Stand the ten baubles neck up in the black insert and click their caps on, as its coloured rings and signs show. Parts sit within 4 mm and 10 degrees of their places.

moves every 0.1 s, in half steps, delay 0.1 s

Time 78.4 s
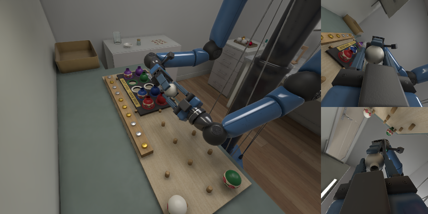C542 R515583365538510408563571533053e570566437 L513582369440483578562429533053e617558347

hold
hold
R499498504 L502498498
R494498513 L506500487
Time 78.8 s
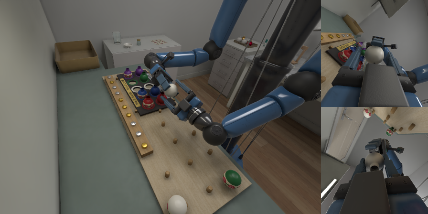C542 R515583365538510408563571533053e570566437 L513582369440483578562429533075e617558347

R488500524504502503500 L513500474496498497500
R479502537512504512500 L518502456488494488500
R475502549521508522500 L522504443479492480500
R476504555526510525500 L520504432475492477500
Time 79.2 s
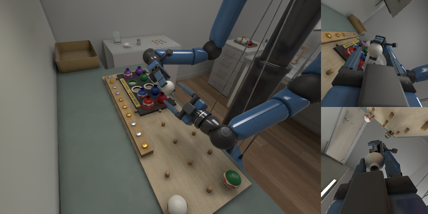C542 R511583372534518408559572536053e570566438 L516583361437492577557428540075e621560346

R478506555528510523500 L515506427474492475500
R476506555528510523500 L507510426474490475500
R476508557527510521500 L500510427474490475500
R476510557529510519500 L496510426474492475500
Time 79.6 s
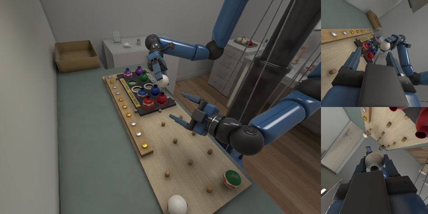C542 R506584384521542412549573547053e573566439 L519584345433520571540428557075e626561344

R478510557531510520500 L495510424472490477500
R480510559531510518500 L496510426472490477500
R481510562532508516500 L496510426474490475500
R481510562532506514500 L497510424474492475500
